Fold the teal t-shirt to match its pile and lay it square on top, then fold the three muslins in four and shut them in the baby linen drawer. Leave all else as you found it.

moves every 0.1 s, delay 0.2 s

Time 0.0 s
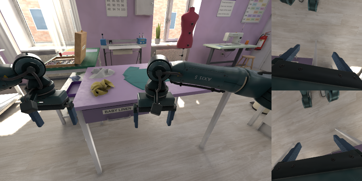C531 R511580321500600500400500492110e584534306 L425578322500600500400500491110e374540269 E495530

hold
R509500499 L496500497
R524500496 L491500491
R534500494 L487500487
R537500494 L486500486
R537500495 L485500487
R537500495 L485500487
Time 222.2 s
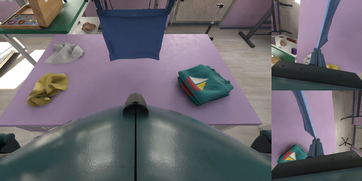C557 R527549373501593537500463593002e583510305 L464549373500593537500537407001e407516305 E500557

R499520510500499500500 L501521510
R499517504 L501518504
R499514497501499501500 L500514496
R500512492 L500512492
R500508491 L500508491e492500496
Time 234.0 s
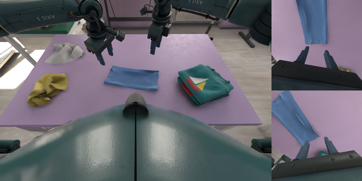C557 R519587363500600500549500587047e574528311 L464587348500599514451512413050e399530303 E500557

R501519486500493500500 L503518508498493499500
R501520486500492500500e509505497 L503520509497492500500
R501521486500492500500 L504521509496492500500
R501521486500492500500 L503522509497492499500
R501522486500492500500 L503521508497492499500
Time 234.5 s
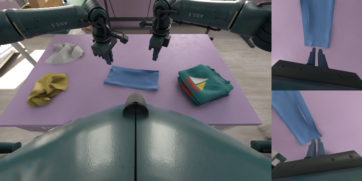C557 R520595357500600500540500592007e578531310 L466595352500600509461508408009e403534306 E500557

R501521488500492500500 L503520508497492500500
R501519490500493500500 L502519507497493500500
R502517491500494500500 L502518506498494499500
R501514492500494500500 L501515505498494499500
R501512493500495500500 L502512504498495500500
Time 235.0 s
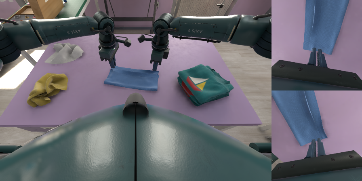C557 R520607350500600500525500597007e581536309 L467607356499600502476502403006e409540308 E500557

R500507496 L501506502
hold
R500500500
hold
L500500500
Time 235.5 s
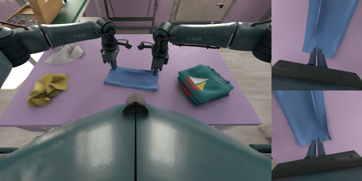C557 R520612347500600500519500598007e582538309 L468612358500600499482499402006e412543309 E500557

L497502499502500499500e495497499
L493505497503500499500
L490508495503500499500
L490510494503500499500
L491512495504500499500
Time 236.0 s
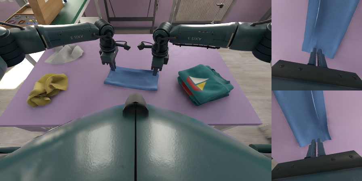C557 R521612347500600500519500598007e583538309 L466613357501600502482502402006e410542308 E500557

L492513496504500499500
L494511498
L496509499502500500500
L499505499
hold
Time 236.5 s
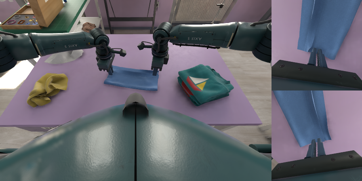C557 R521612347500600500519500598007e583538309 L462619355502600508482508402006e404544305 E500557

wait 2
L500501500
hold
L500502500
hold
L500501500
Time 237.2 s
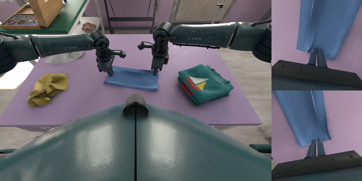C557 R521612347500600500519500598007e583538309 L462620355502600509482509402006e403545305 E500557

L500501500
L500502500
L500502501500500500507
L500501502
L501501504500500500514
L501501504
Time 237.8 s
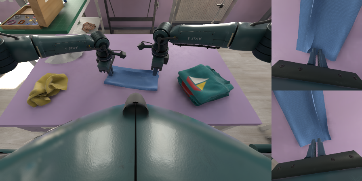C557 R521612347500600500519500598007e583538309 L462621355502600509482509402012e404545305 E500557

L501501504500500500508
L500501505
L500501505500500500508
L501501505
L501501504500500500508
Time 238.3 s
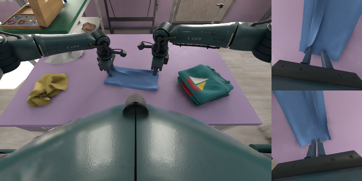C557 R521612347500600500519500598007e583538309 L462620357502600509482509402034e405545306 E500557

L501501504
L501501504500500500509
L501501505
L501501505500500499508
L501501505
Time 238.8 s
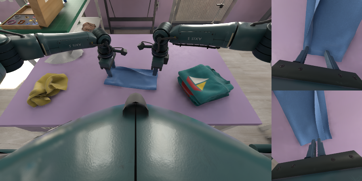C557 R521612347500600500519500598007e583538309 L463620360502600509482509402054e407546306 E500557

L501501504500500500508
L501501505
L501501505
hold
hold
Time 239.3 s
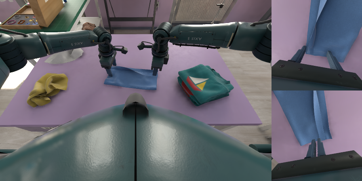C557 R521612347500600500519500598007e583538309 L463620362502600508482509402070e409546307 E500557

hold
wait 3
R494500501500499502493 L500501500501500498500
R488500502500499504500 L499501500501500496500
R483500503500499506500 L499501500501500493500
R480501503500500508500 L500501500501500492500
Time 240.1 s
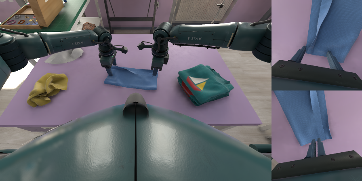C557 R520612347500600500519500598007e582538309 L463620363502600508482509402070e409546307 E500557

R478501504500500509500 L500501500500501491500
R476502504500500509500 L500501500500501491500
R474503505500500510500 L500502500501500490500
R474504504500500511500 L499502500501500490500
R475504505500500511500 L499502500500500490500
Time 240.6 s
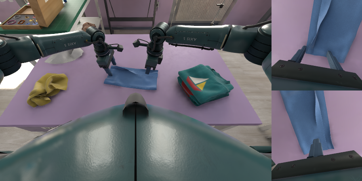C557 R511612349487599500518503598000e579542310 L463620363515599509482511402070e404548304 E500557

R477506504500500510500 L500502500500501492500
R479507504500500510500 L500502501501501493500
R482507503500500510500 L500503501501500494500
R486507503501500509500 L499503500
R489507503501500508500
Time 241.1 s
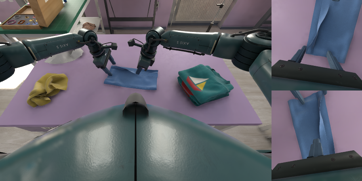C557 R497615351467595499517507598000e576548310 L463619363531595509483514402070e399550301 E500557

R492507502500500507500 L500503500501500499500
R494506502500500506500
R498504508500500504500
R501502515500500501500
R505501518500500496500
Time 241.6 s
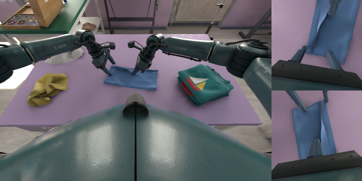C557 R491618352454589500516508598000e576554309 L463619363534593509484515402070e398551300 E500557

R508501516500500492500
R513500511500500489500
R516501504500500486500
R519501499500500484500
R520501497500500484500
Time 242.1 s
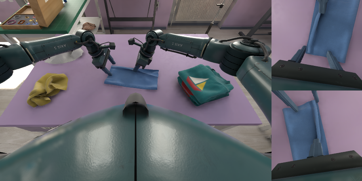C557 R494619359462592500516507598000e570552310 L463619363534593509484515402070e398551300 E500557

R523501496500500483500
R524501496500500483500
R524501496500500484500
R523501495500501486500
R524500495500500487500e501489501
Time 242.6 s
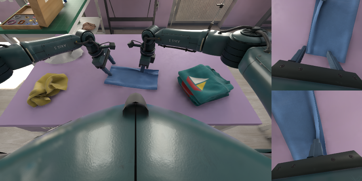C557 R505619358491600500518502598000e568546312 L463619363534593509484515402070e398551300 E500557

R524500496500500489500e504490500
R524500496500500491500e507493499
R524501495500500492500e508495499
R524500496500500493500
R523500497499500495500
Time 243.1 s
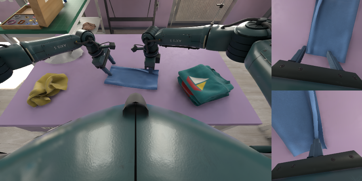C557 R518619355512599501518497598000e569541313 L463619363534593509484515402070e398551300 E500557

R524499498499500496500
R525499499
R522496501
R518491502500500502500
R512484500500500504500
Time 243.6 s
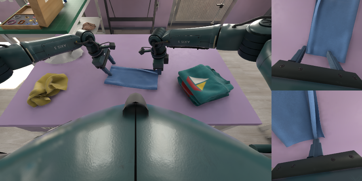C557 R529619354520598500517496598000e575539311 L463619363534593509484515402070e398551300 E500557

R507479497500500506500
R499477494500500508500
R492477493500500509500
R488481493500500510500
R488486494500500509500
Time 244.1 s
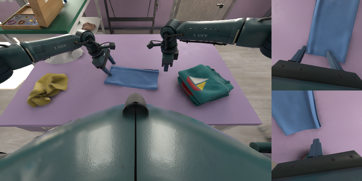C557 R536610353512599500518497598000e585535308 L463619363534593509484515402070e398551300 E500557

R493493497499500506500
hold
hold
hold
hold
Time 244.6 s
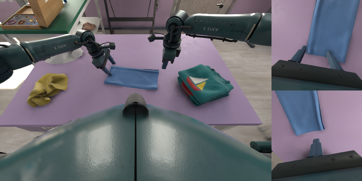C557 R532604350500600500518500598000e590533305 L463619363534593509484515402070e398551300 E500557

hold
R500501501
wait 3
R499500502500504500540 L500501500501503501492
R499499503500508499540 L500499499502507502500
R498498504499513499540 L500496499503512504500
R498497504499516499540 L500493498504516505500
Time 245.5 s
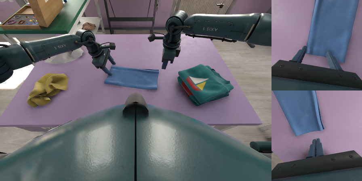C557 R531604351500600500521500598005e589534306 L463619362534594508481515403062e398551300 E500557

R497497505498517499540 L501492496505517505500
R497497505498518499534 L501492494504517505500
R496498506498518499500 L501492494504518505500
R495498506499518499500 L502492493504518505500
R493499506499518499500 L504492491504517505500
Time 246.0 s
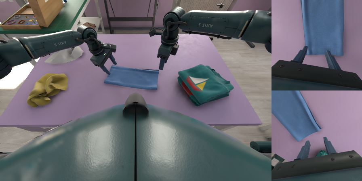C557 R530603353502600497546502589046e586533307 L463616361528596507457519412062e398548301 E500557

R492499507499517499500 L504492489503516505500
R491499507498517499500 L505492488504517505500
R490500507498518499500 L506493487504517506500
R489501507498518499500 L507494487504517505500
R487501507499518499500 L508494486503517505500
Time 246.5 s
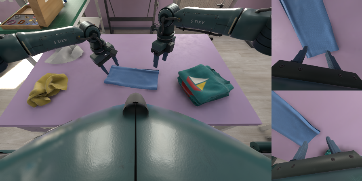C557 R526602357502600493574503568062e580534310 L465611355521598506428519434062e398545302 E500557

R485502506499518499500 L509496485503518505500
R485503506499517499500 L511496485504517505500
R484504506498517499500 L512497485504517505500
R483504505498518499500 L513498486504517505500
R482505504499518499500 L513500486503517505500
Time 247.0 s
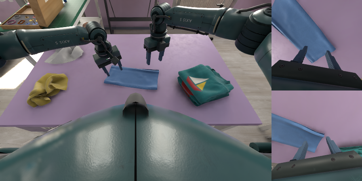C557 R519603360502599490591503541062e571535312 L470608348513599508409515461062e399542303 E500557

R481506504499518499500 L514501487504517506500e510495506
R481506503499517499500 L514502488504517505500e512493507
R481507502498518499500e478503502 L514503490504518505500e512495506
R482507502499518499500 L514504491503517505500
R483508502499517499500 L514505492504516505500
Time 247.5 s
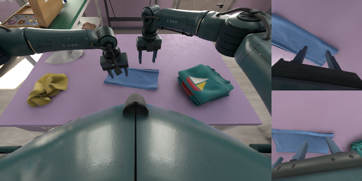C557 R509606362500599486600502509062e560538314 L477609341507599512401508491062e404540306 E500557

R485509501499514499500 L513506493503513504500
R485509500499510499500 L512506495502510503500
R485509499 L512507497501506502500
R487508499500502500500 L511507498
R489508499 L510507498
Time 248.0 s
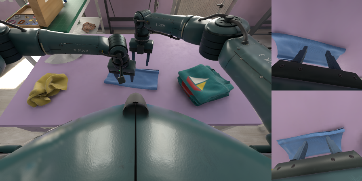C557 R501610362498599484599499484062e549541314 L484612337503599516401500516062e411540309 E500557

R490508498 L508507499
R491508498 L507507500
R493507498 L506507501
R495507498 L505507502
R496506498 L504506502
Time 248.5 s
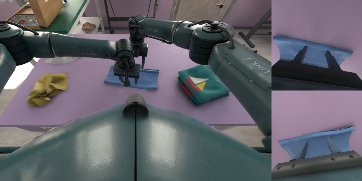C557 R496615362498599484599499483062e543543313 L489615337503599516401500516062e415542310 E500557

R497504499 L503504501
hold
R500500500
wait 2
R500503500500499500500 L500502500
R500506499 L500504500499499500500
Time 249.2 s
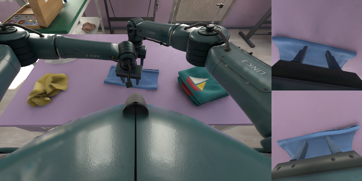C557 R494617361498599484599500483062e541545313 L490617337503599516401500516062e417544311 E500557

R500508499 L500505499
R500507499 L500505499500500500500
hold
L500501500
hold
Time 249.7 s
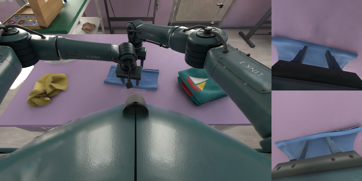C557 R494619361498599484599500484062e541546312 L490619337503599515401500516062e418545310 E500557

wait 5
L500501500
R500502499 L500502501
R500504499 L500503501
R500505499 L500503500
R500504500 L500503500
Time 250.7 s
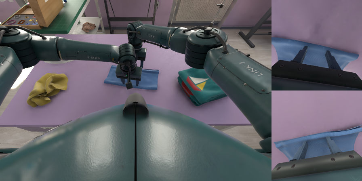C557 R494620360498599484599500484062e541546312 L490620337503599516401500516062e418545310 E500557

R500504499 L500503500
R500505499 L500503501
L500504501
hold
hold
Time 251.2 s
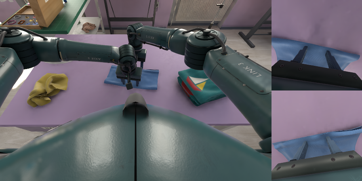C557 R494621361498599485599500484062e541547313 L490621338503599516401500516062e418546311 E500557

R500505499499500500494 L500505500500500500494
hold
L499504500
R500504499
R500504499500500500495 L499504500499500500496
hold
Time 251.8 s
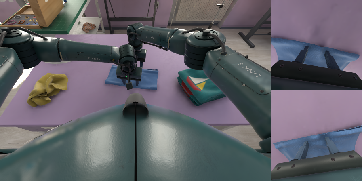C557 R494621361498599485599500484056e541547313 L490621338503599516401500516056e418546311 E500557

hold
L499505500
R501504500499500500495 L499505500500499500494
R501505500
L499504500
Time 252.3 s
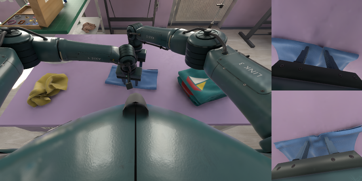C557 R494621360498599485599500484051e541547313 L490621338503599516401500516052e418546311 E500557

hold
R500505500500500500495 L500505500499500500495
hold
R500504499
L499504500500500500500
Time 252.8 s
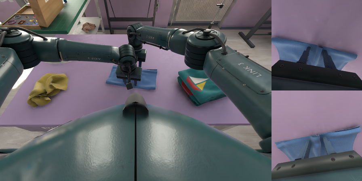C557 R494621360498599485599500484042e541547313 L490621338503599516401500515041e418546311 E500557

R500504500499500500494 L499504500500500500495
hold
R500505500
L500505500
R501505499500500500496 L500505500500500500495
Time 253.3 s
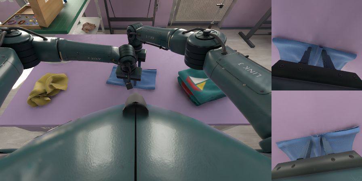C557 R494621360498599485599500484036e541547313 L490621338503599516401500516036e418546311 E500557

hold
hold
R500504500
R500504500499500500494 L499504500499500500494
hold
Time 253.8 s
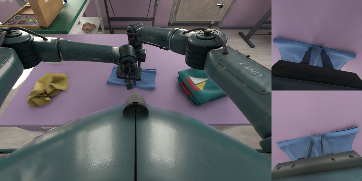C557 R494621360498599485599500484032e542547313 L490621338503599516401500516032e418546311 E500557

R501505499
L499505500
R501505500499500500495 L499505500500500500496
hold
hold
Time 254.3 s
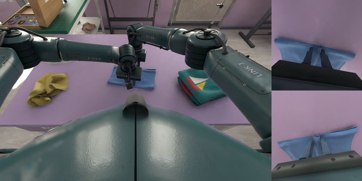C557 R494621360498599485599500484026e541547313 L490621338503599516401501516026e418546311 E500557

hold
R500504500500500500495 L499505500499500501494
hold
R500505499
L499504500500500500500
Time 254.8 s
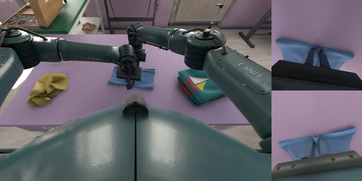C557 R494621360497599485599500484017e541547313 L490621338503599516401500516016e418546311 E500557

R500504500499500500491 L499504500500500500492
R500504500499500500492 L499505500500500500492
R500505499500500500495
L499505500500500500495
hold
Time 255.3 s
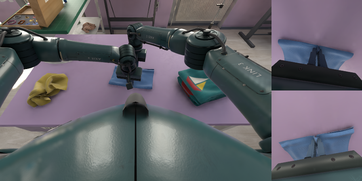C557 R494621360498599485599500484007e541547313 L490621338503599516401500516007e418546311 E500557

hold
R501504500
L500504500
R500505500499500500490
hold
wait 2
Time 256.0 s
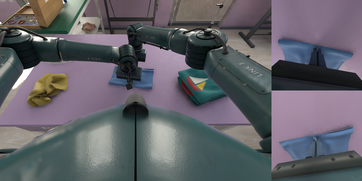C557 R494621360498599485599500484003e541547313 L490621338503599516401500516002e418546311 E500557

hold
R501499500 L500499500499499501500
R501493499 L501494500
R502486499 L502487500
R503482498500499500500 L503483498
R504481498 L504481497
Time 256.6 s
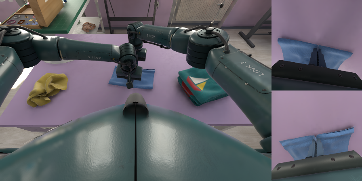C557 R494619360498599485599500484003e542546312 L490619338502599515401499515002e418545310 E500557

R505481498 L505481497499499500500
R507479497 L508479497
R509478495499499500500 L510478495
R511478494 L512478493
R513478493 L513478493500499500500
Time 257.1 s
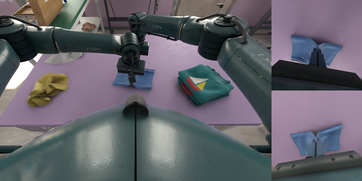C557 R496610359498599485599500485003e549540314 L493610336502599515401500514002e419540311 E500557

R515478491 L516479492
R517479490 L518479491
R520480489500499500500 L520480489
R521481489 L522481489500499500500
R522484488499498498500 L524483488500498498500
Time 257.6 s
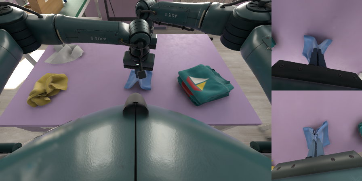C557 R505597354498599484599500486003e560533314 L501597332502599515401500513002e425535313 E500557

R522485487499498496500 L524485487500498496500
R522488486499498495500 L524488487499498495500
R522489486499497495500 L525490486499497494500
R522492486499497495500 L524492487500497494500
R522493487499497495500 L524493487500497495500
